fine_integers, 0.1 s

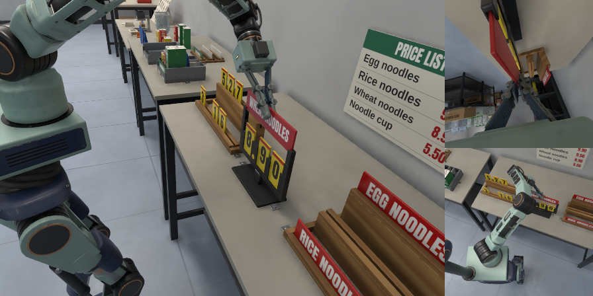R 461 -343 1056, -27 -68 -68, 93 -37 0, 4. Base. Camera -93 -750 1377, 59 60 -54, 74 -67 5
46103,-34292,105614,20969,14263,-9112,364,0,0,0

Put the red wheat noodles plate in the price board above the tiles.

46105,-34295,104711,20978,14252,-9111,0,-14,14,0
